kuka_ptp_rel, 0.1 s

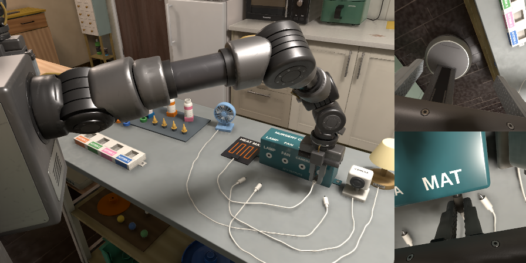R joints 39 105 -95 68 -41 29 -62, 102 -831 56, 0 0 -100, -79 -61 0, 12. L joints 140 -6 -105 103 -56 44 -154, 383 -55 366, 0 0 -100, 0 -100 0, 110. Torso joints 737. Base. Camera -495 -328 665, 83 -21 -52, -27 -96 -5

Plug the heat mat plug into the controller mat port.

R: PTP_REL {A1 -0.71, A2 -0.68, A3 1.21, A4 -1.59, A5 -0.93, A6 0.60, A7 -0.80}
R: GRIP(0.0)
L: PTP_REL {A1 0.03, A2 0.05, A3 0.08, A4 0.13, A5 0.00, A6 -0.04, A7 0.11}
